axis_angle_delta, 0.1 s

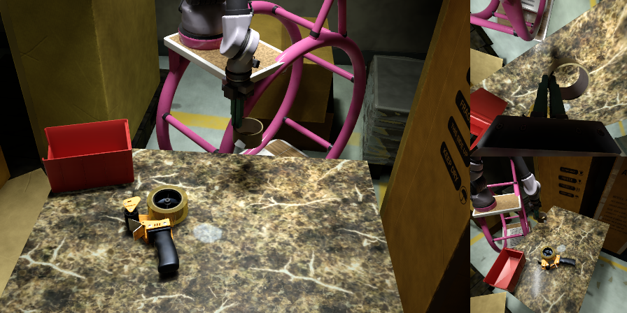R 435 298 173, 0 1 -100, -16 99 1, 3. Camera 1248 1140 1015, -54 -56 -64, -74 67 3

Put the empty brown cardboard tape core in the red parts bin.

position: 4.1 -3.8 0.7; rotation: -0.26 -0.23 0.94 1.5; gripper: 0.0
